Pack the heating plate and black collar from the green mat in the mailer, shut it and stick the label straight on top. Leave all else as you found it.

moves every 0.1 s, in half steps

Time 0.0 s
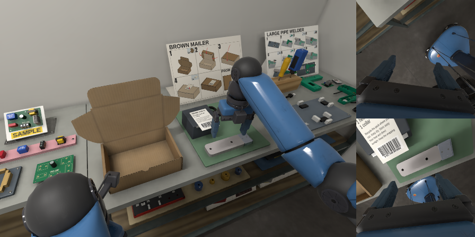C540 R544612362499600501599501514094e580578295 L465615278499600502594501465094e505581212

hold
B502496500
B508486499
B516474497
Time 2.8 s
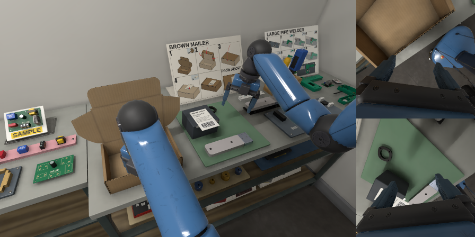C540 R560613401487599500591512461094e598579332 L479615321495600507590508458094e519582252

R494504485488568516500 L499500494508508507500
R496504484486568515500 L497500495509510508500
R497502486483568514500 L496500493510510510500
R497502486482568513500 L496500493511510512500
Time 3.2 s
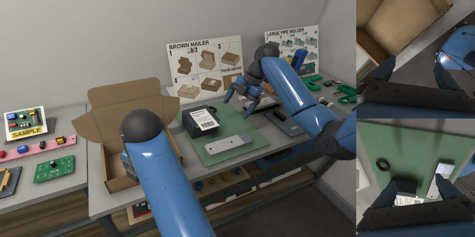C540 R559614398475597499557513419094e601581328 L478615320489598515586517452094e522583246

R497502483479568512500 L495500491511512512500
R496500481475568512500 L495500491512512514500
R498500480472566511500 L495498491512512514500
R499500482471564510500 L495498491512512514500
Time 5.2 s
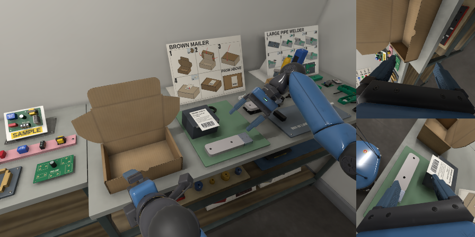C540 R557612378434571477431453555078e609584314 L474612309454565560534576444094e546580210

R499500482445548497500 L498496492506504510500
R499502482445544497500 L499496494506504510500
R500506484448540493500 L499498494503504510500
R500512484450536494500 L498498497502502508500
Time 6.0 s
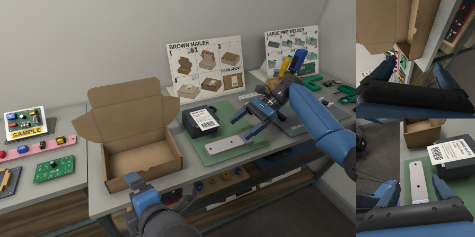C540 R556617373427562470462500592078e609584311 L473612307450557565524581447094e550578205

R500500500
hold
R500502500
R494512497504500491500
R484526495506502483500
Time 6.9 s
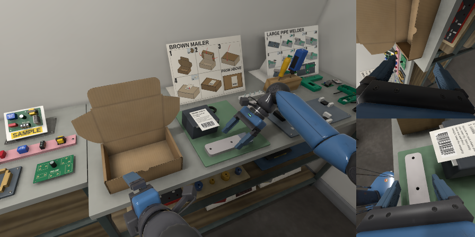C540 R550630371439575475462500593078e609584309 L473612307450557565524581447094e550578205

R492536498
R495524498
R497512499
hold
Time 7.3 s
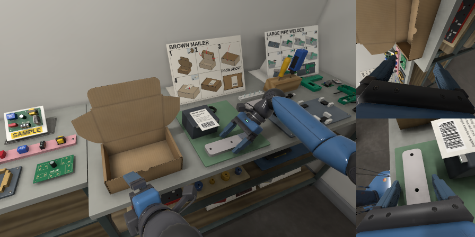C540 R549635370439575475462500593078e609584309 L473612308450557565524581447094e550578205

hold
R500498500500500500460
R500500500500500500460
R500500500500500500460
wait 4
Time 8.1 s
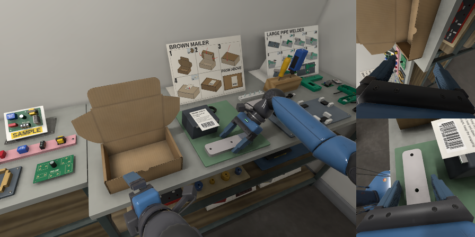C540 R549635370439576475462500593067e609584309 L473612307450557565524581447094e550578205

R500500500500500500460
R500500500500500500460
R500500500500500500490
R500500500500500500490
R500500500500500500490
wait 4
R505484502
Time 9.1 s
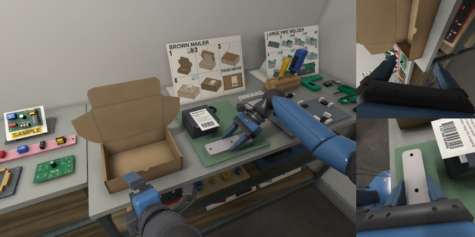C540 R549635370439576475462500593052e609584309 L473612307450557565524581447094e550578205

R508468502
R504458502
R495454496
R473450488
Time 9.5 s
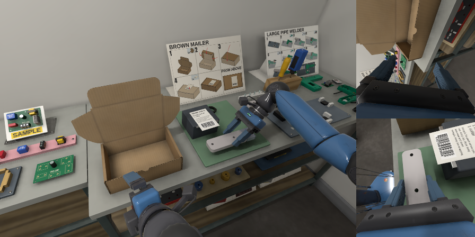C540 R550627370440576475462500593052e609584308 L473612308450557565524581447094e550578205

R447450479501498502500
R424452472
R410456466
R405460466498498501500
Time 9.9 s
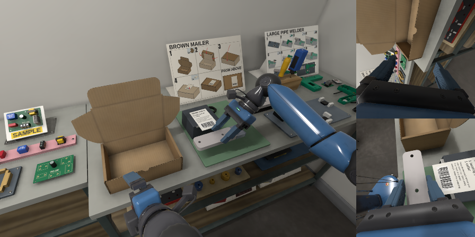C540 R534617364440576475461500592043e607584309 L473612308450557565524581447094e550578205

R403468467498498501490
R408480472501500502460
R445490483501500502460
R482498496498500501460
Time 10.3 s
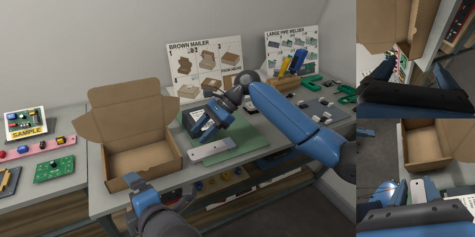C540 R516612358440576475460499592042e603584314 L473612308450557565524581447094e550578205

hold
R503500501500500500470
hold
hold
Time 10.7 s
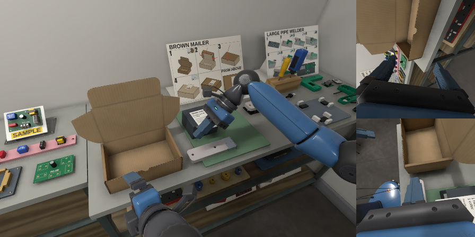C540 R516612358440575474460500592000e602583314 L473612308450557565524581447094e550578205

R507498521499504503500 L511502515500502488500
R518496545498508504540 L522502531499504478500
R529496571497512506540 L535504549496508465500
R537496589498514508540 L545506564495512455480
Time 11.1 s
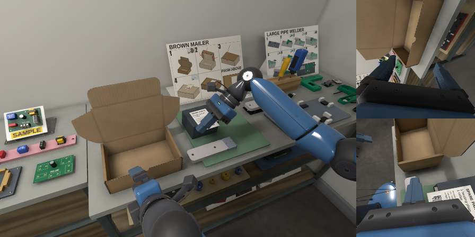C540 R520611367436573476466500594002e602583317 L478612314462565566535576446094e546580210

R542496598498516508540 L557504576491518448500
R543498600498518508540 L563504579487522445500
R543498600497516511540 L565502578485524444500
R543498600497516511531 L566498575480528445500
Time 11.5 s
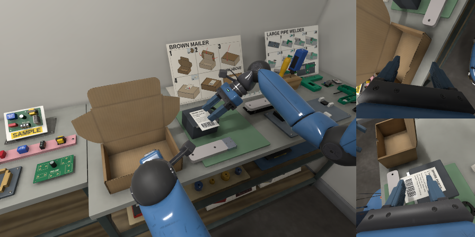C540 R529610390428567483477500597059e601581326 L491613331501578563553553434074e533584229

R544502599499516510500 L566496573479530447500
R544504599499516510500 L565496571479530450500
R543508600500516509500 L563496563476530454500
R540512595500514509500 L559498556476528458500
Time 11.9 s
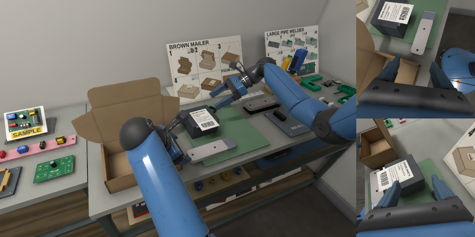C540 R538611412421561491489501599076e602577339 L505613346543578545550521416074e519581252

R534520580499512507500 L556506551480524465500
R524524562501510506500 L551514542484518472500
R509526536 L541522527490510483500
R498526513 L526526513
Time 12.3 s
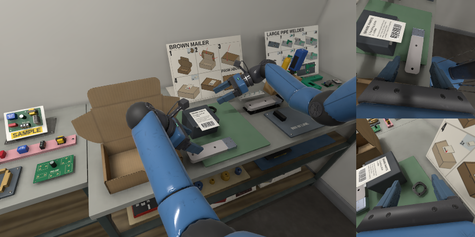C540 R543617426418557496495500600076e603572350 L516616356564571528540500408074e513575268

R497516499502502499500 L514516504
L503504498502500499500
L499500498
hold
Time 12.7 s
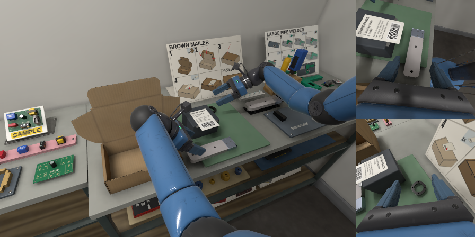C540 R543619426418557497496500600076e603572350 L517618356565571528539500408074e513575268

L502502503499500503500
L517516509494500510500
L532530516492502518500
L542542518492502523500
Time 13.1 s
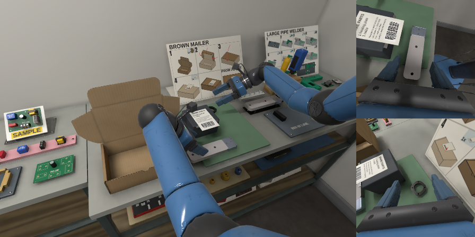C540 R543619426418557497496500600076e603572350 L521622359560576525539500408074e515575270

L543548519491500521500
L539546517493500513500
L530540513498500505500
L521532509
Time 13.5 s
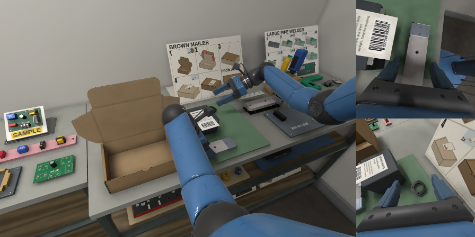C540 R543619426418557497496500600076e603572350 L529632362552583521538499408074e519574273

L515522506
hold
L502502499
L500500500500500500460
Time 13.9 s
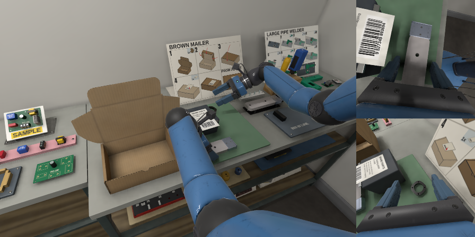C540 R543619426418557497496500600076e603572350 L531635363552583521538500408074e520574274

L500500500500500500460
L500498500500500500460
hold
L500500500
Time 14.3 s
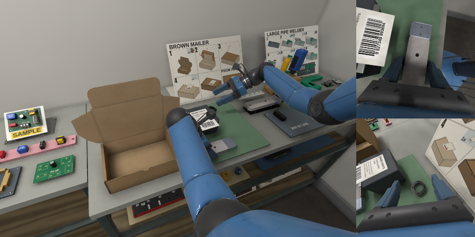C540 R543619426418557497496500600076e603572350 L531635363552583521538500408056e520574274

L500500500500500500460
L500500500500500500460
L500500500500500500490
L500500500500500500490
L500500500500500500490
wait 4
L492488498
L484474493
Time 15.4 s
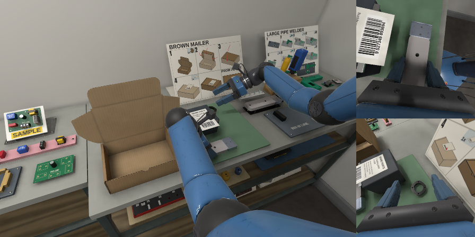C540 R543619426418557497496500600076e603572350 L531635363551583521538499408052e520574274

L482466492
L482462492502500499500
L488450495502502499500
L495440498500504500500
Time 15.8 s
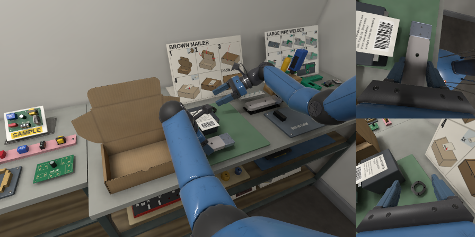C540 R543619426418557497496500600076e603572350 L527626361551583521538500407052e519574272

L490436499500506500500
L477438497499506498500
L458448491499504498500
L439460489
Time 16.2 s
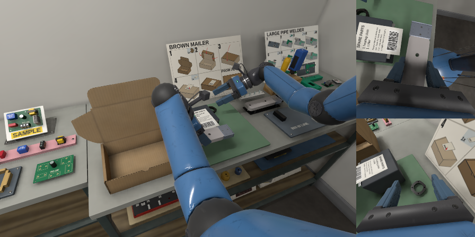C540 R543619426418557497496500600076e603572350 L522614360552583518534499406052e516573274

L421470483
L410478480
L406484480500498500500
L404488481500496500500
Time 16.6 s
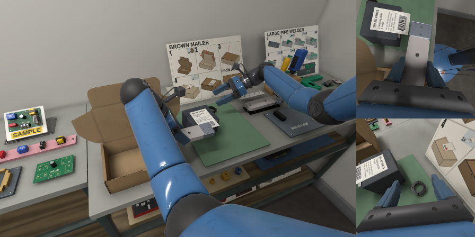C540 R543619426418557497496500600076e603572350 L503609356552583519535499406052e508571275

L405494478500494500500
L405494478500494500500
L408496476
L413498476
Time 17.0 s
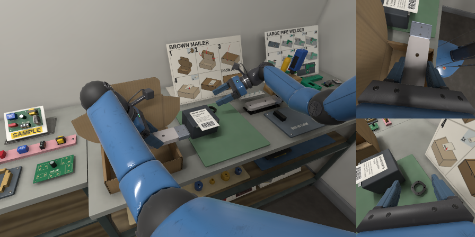C540 R543619426418557497496500600076e603572350 L482608351552583520538499407052e498567275

L427502477
L445506480
L470512487
L490518494500502500500
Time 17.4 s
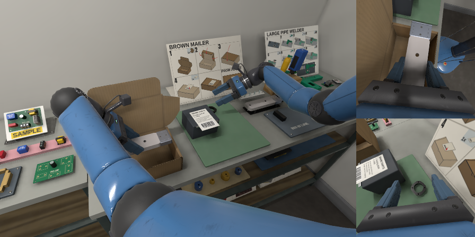C540 R543619426418558497496500600076e603572350 L469610347552583520538499407052e492564275

hold
L500500500
hold
hold
hold
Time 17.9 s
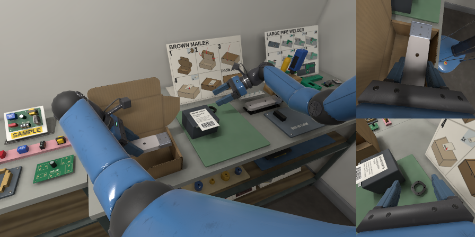C540 R543619426418557497496500600076e603572350 L469612347552583520537499407052e492564276

hold
hold
L502494499
hold
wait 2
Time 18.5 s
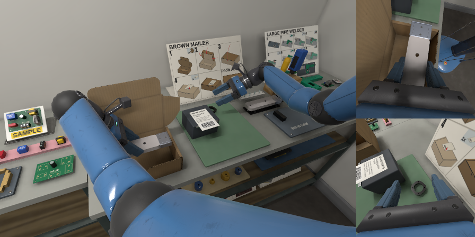C540 R543619426418557497496500600076e603572350 L469612347552583520537499407052e492564276

L502524499502498499500
L502552499
L501570497
L499574498
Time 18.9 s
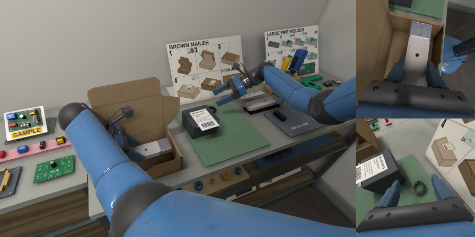C540 R543619426418557497496500600076e603572350 L469622347552583521538499407052e492564276

L499566498
L500552500
L500538500
L499524498
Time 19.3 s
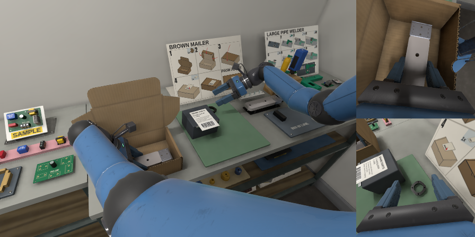C540 R543619426418558497496500600076e603572350 L469635347552583521538500407052e489561278

L499510498
hold
hold
L502500499500500500516
hold
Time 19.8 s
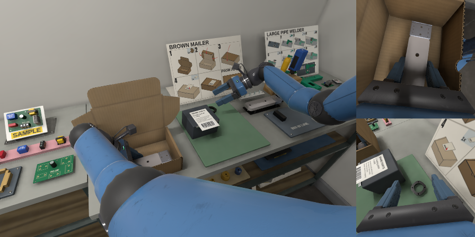C540 R543619426418557497496500600076e603572350 L469637347552583521538500407052e489560279

hold
hold
hold
hold
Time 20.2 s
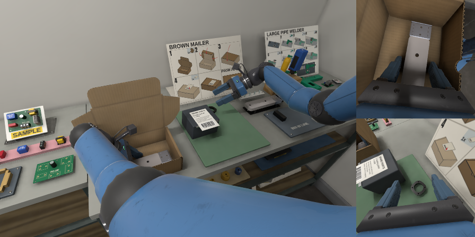C540 R543619426418557497496500600076e603572350 L469637347552583521538500407068e489560279

L499496498
L499474498
L500450500
L502432499
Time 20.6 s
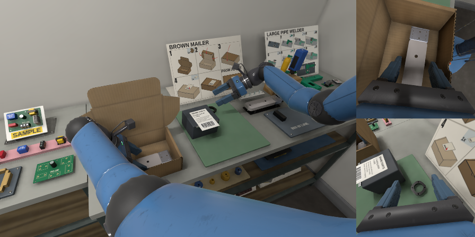C540 R543619426418557497496500600076e603572350 L469629347551583521538500407068e490562277

L499424498503498501500
L491434496507492508500
R498504501 L481450490513486515500
R491522500 L474462478517482522500
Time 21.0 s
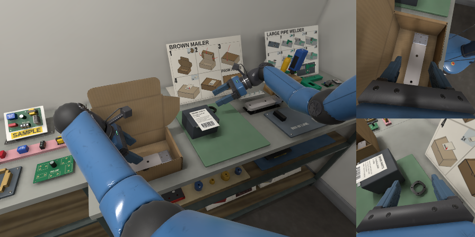C540 R543620426418557497496500600076e603572350 L466616345542586531544510411068e495568270

R485544497 L468470468517478530500
R482554496 L463476454518474536500
R483554498 L459480443520470539500
R488542500500500500500 L450490432521466545500
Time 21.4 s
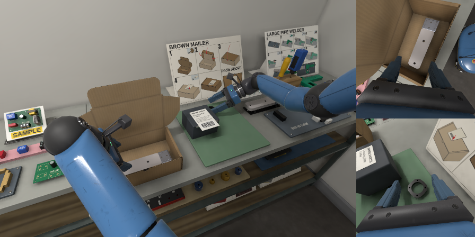C540 R539632426418557497496500600076e601569354 L457611334508587548555536425068e507578255

R493528499500500500460 L442500422520462551500
R497512499500500500460 L435512422519462554500
R500504500499500498460 L432524424517464555500
L432532428513466555500
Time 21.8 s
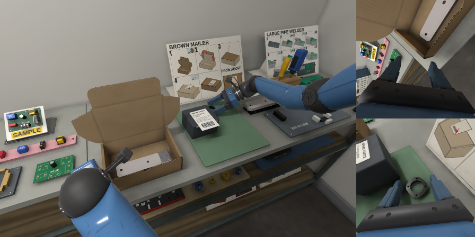C540 R538634426418557497496500600062e600567357 L443614317461574554552567447068e525584237

R500498500500500500460 L435532438511472551500
R500500500500500500460 L451526454508482542500
R500500500500500500490 L466518469503488530500
R500500500500500500490 L483510482
